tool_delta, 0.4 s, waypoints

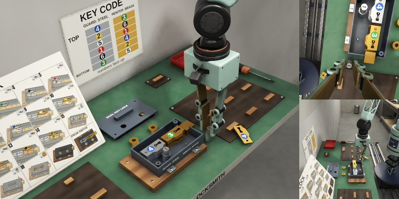R 119 693 809, 0 100 0, -69 0 73, 24. Base. Camera 750, -5 59 81, 100 8 0

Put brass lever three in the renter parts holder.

R500500491500500499503 B500500500
